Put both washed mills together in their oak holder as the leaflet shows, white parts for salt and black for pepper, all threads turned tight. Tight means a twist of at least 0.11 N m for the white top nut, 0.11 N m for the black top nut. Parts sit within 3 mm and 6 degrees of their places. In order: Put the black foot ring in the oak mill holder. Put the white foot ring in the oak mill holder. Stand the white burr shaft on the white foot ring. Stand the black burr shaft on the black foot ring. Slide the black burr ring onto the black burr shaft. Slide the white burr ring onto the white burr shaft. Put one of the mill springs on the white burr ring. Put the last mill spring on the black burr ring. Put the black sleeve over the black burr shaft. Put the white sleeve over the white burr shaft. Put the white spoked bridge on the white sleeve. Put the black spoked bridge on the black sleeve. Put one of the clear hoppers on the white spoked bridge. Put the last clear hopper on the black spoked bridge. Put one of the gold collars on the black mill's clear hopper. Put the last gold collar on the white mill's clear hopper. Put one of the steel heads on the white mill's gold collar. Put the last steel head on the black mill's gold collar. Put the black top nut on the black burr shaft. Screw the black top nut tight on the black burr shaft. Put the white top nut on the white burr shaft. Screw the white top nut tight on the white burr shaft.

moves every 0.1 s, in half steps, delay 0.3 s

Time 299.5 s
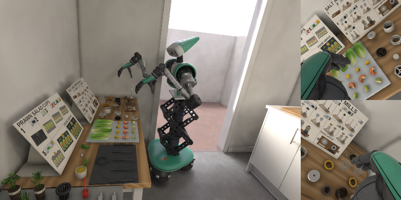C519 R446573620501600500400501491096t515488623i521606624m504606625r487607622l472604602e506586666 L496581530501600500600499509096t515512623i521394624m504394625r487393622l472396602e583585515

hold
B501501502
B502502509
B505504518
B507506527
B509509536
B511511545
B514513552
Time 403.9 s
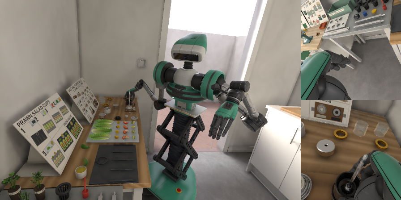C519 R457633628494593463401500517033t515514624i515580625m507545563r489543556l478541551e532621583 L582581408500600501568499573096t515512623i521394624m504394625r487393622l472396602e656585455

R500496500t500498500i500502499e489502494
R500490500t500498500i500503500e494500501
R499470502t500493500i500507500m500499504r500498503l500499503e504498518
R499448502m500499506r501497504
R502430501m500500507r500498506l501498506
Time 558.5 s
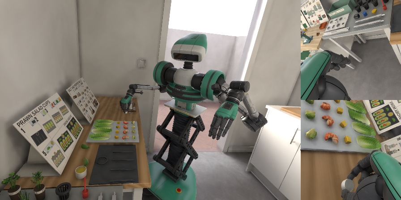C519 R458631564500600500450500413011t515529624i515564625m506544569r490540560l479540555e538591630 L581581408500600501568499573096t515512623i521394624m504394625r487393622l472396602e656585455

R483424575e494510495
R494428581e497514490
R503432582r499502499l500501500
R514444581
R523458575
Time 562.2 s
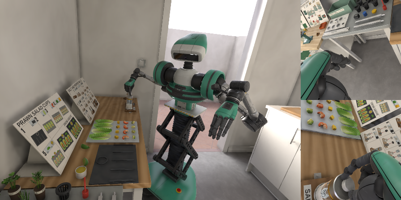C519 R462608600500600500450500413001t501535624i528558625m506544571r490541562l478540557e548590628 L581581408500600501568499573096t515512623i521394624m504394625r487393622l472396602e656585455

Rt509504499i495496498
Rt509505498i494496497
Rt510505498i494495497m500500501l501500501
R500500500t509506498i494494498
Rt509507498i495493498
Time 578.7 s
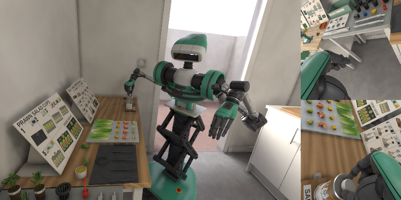C519 R462608600500600500450500413011t514529625i515564626m506544572r490541563l479540558e548590628 L581581408500600501568499573096t515512623i521394624m504394625r487393622l472396602e656585455

Rt491500500i509500500
Rt486504500i513496500
Rt487507500i513493500
Rt493508500i506492500
Rt501509499i500492499
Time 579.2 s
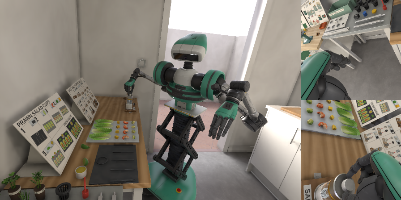C519 R462608600500600500450500413015t506526624i524567625m506544572r490541563l479540558e548590628 L581581408500600501568499573096t515512623i521394624m504394625r487393622l472396602e656585455

Rt506510499i495490498
Rt507509499i494491498
Rt507504500i495495499
Rt508504500
Rt509504499i496496498
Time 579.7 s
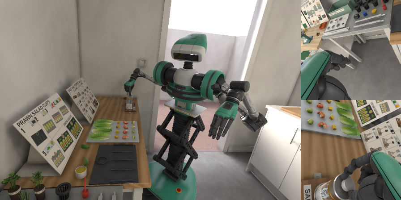C519 R462608600500600500450500413000t501536624i528557625m506544572r490541563l479540558e548590628 L581581408500600501568499573096t515512623i521394624m504394625r487393622l472396602e656585455

Rt510504499i495496498
Rt510505498i494496497
Rt511506498i494495497
Rt510507498i495494498
Rt509508498i496493498
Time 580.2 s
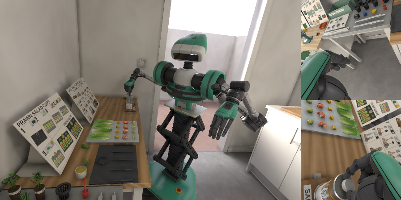C519 R462608600500600500450500413006t505532624i524561626m506544572r490541563l479540558e548590628 L581581408500600501568499573096t515512623i521394624m504394625r487393622l472396602e656585455

hold
Rt502498500i498502500
Rt500495500i499505500
Rt498495500i501504500
Rt493498500i506502500
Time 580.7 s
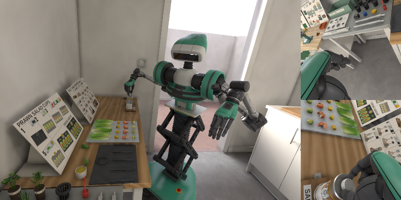C519 R462608600500600500450500413011t515529625i516564625m506544572r490541563l479540558e548590628 L581581408500600501568499573096t515512623i521394624m504394625r487393622l472396602e656585455

Rt488503500i512497500
Rt486507500i514494500
Rt490508499i509493499
Rt498508499i502492499
Rt504509499i496491498
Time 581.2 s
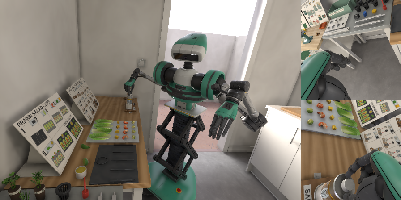C519 R462608600500600500450500413015t505526625i525566626m506544572r490541563l479540558e548590628 L581581408500600501568499573096t515512623i521394624m504394625r487393622l472396602e656585455

Rt507509499i494491498
Rt508505500i496494499
Ri496495499
Rt508504499i496496498
Rt509504499i495496498
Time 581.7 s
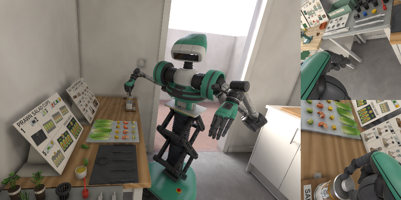C519 R462608600500600500450500413001t501535624i528558625m506544572r490541563l479540558e548590628 L581581408500600501568499573096t515512623i521394624m504394625r487393622l472396602e656585455

Rt510504499i494496498
Rt510505499i493495498
Rt510506498i494494498
Rt509508498i495494498
hold
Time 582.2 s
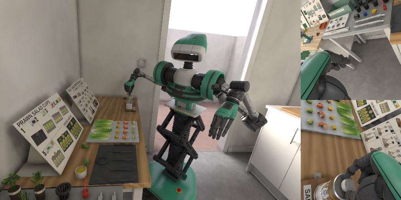C519 R462608600500600500450500413008t508530625i521562626m506544572r490541563l479540558e548590628 L581581408500600501568499573096t515512623i521394624m504394625r487393622l472396602e656585455

Rt503499499i498502499
Rt501496499i499505499
Ri500505500
Rt496497500i504503500
Rt490501500i510499500
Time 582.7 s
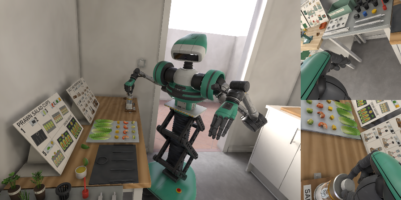C519 R462608600500600500450500413013t514527624i516565625m506544572r490541563l479540558e548590628 L581581408500600501568499573096t515512623i521394624m504394625r487393622l472396602e656585455

Rt485505500i513495500
Rt487508500i512493500
Rt494508500i505492500
Rt503509500i499491499
Rt507510499i494490498
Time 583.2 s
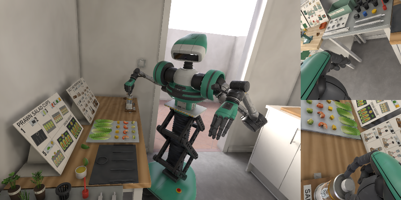C519 R462608600500600500450500413013t502528624i527565625m506544572r490541563l479540558e548590628 L581581408500600501568499573096t515512623i521394624m504394625r487393622l472396602e656585455

Rt509506500
Ri496495499
Ri496496498
Rt508504499i495496498
Rt509504498i494496497
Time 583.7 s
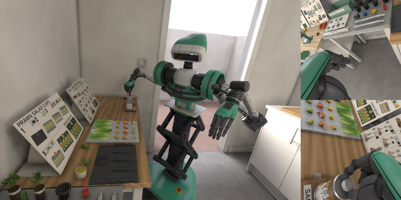C519 R462608600500600500450500413002t502535624i528558625m506544572r490541563l479540558e548590628 L581581408500600501568499573096t515512623i521394624m504394625r487393622l472396602e656585455

Rt511504498i494495498
Rt511505498i494495498
Rt510507498i495494498
Rt508508498i496493498
Rt503500500i496501500
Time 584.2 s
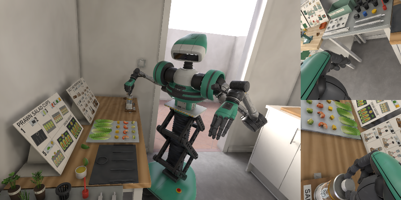C519 R462608600500600500450500413009t509530624i521562626m506544572r490541563l479540558e548590628 L581581408500600501568499573096t515512623i521394624m504394625r487393622l472396602e656585455

Rt502497500i498503500
Rt501495500i499505500
Rt498497500i502504500
Rt492499500i508501500
Rt487504500i513496500
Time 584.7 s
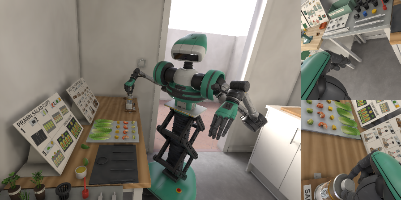C519 R462608600500600500450500413014t515526624i515566626m506544572r490541563l479540558e548590628 L581581408500600501568499573096t515512623i521394624m504394625r487393622l472396602e656585455

Rt486507499i513493499
Rt491508499i508493499
Rt499509499i501492499
Rt506509500i496491499
Rt507509499i494491498
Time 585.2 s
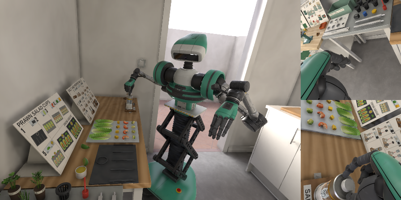C519 R462608600500600500450500413008t499531624i530562625m506544572r490541563l479540558e548590628 L581581408500600501568499573096t515512623i521394624m504394625r487393622l472396602e656585455

Rt507505500i495495499
Rt508504500
Ri496496498
Rt509504499i495496498
Rt510504498i494496497
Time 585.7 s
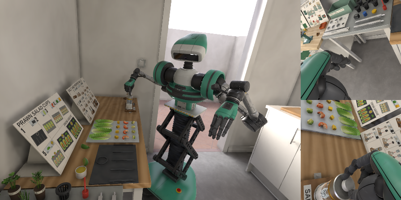C519 R462608600500600500450500413002t501535624i527558625m506544572r490541563l479540558e548590628 L581581408500600501568499573096t515512623i521394624m504394625r487393622l472396602e656585455

Rt511505498i494495498
Rt510506498i494494498
Rt509507498i495493498
Rt507508498
Rt502498500i498502500
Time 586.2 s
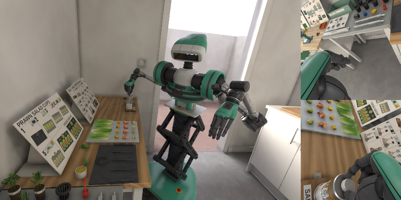C519 R462608600500600500450500413009t510530624i519563626m506544572r490541563l479540558e548590628 L581581408500600501568499573096t515512623i521394624m504394625r487393622l472396602e656585455

Rt500496500i499505500
Rt499496500i500505500
Rt495498500i506503500
R500500500t489502500i511498500
Rt486506500i514494500
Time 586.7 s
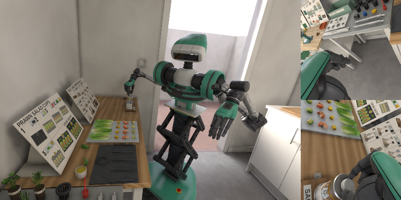C519 R462608600500600500450500413014t514526624i515566626m506544572r490541563l479540558e548590628 L581581408500600501568499573096t515512623i521394624m504394625r487393622l472396602e656585455

Rt489508499i510492499
Rt496508499i504492499
Rt503509499i497492498
Rt507509499i495491498
Rt508505500
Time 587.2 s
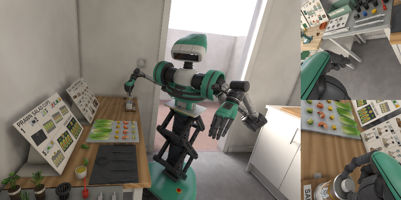C519 R462608600500600500450500413005t499532624i531561625m506544572r490541563l479540558e548590628 L581581408500600501568499573096t515512623i521394624m504394625r487393622l472396602e656585455

Ri496495499
Rt507504500i495495499
Rt508504499i494496498
Rt509504499i494496498
Rt511505498i494495497
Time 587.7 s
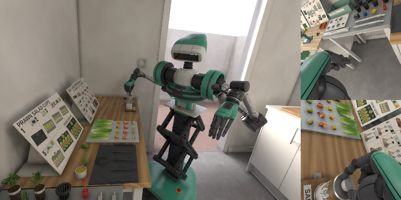C519 R462608600500600500450500413003t503534624i527559626m506544572r490541563l479540558e548590628 L581581408500600501568499573096t515512623i521394624m504394625r487393622l472396602e656585455

Rt511506498i495495498
Rt510507498i495494498
Ri496493498
Rt503500500i497501500
Rt501497500i498504500
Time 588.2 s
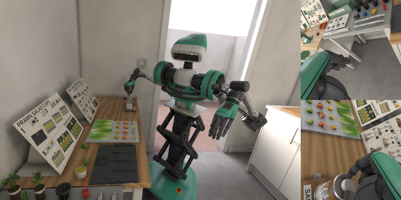C519 R462608600500600500450500413010t512529624i518563626m506544572r490541563l479540558e548590628 L581581408500600501568499573096t515512623i521394624m504394625r487393622l472396602e656585455

Rt501496500i500505500
Rt497497500i503503500
Rt491500500i509500500
Rt486504500i513496500
Rt487507499i513493499
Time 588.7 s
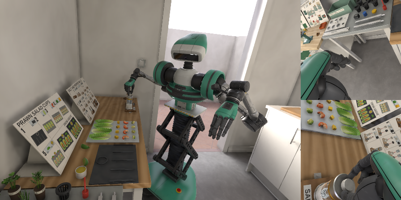C519 R462608600500600500450500413016t514525625i516568626m506544572r490541563l479540558e548590628 L581581408500600501568499573096t515512623i521394624m504394625r487393622l472396602e656585455

Rt493508499i507493499
Rt501509499i500492499
Rt506509500i495491499
Rt507508499i494491498
Rt507504500i495494499
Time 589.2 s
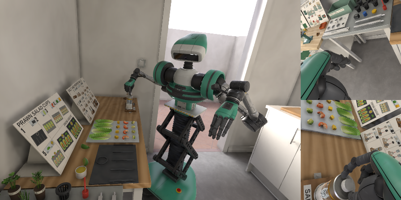C519 R462608600500600500450500413006t499532624i531561625m506544572r490541563l479540558e548590628 L581581408500600501568499573096t515512623i521394624m504394625r487393622l472396602e656585455

Rt508504499i496495498
Rt509504500i496496498
Rt509504499i495496498
Rt510505499i494496498
Rt510505498i493495498
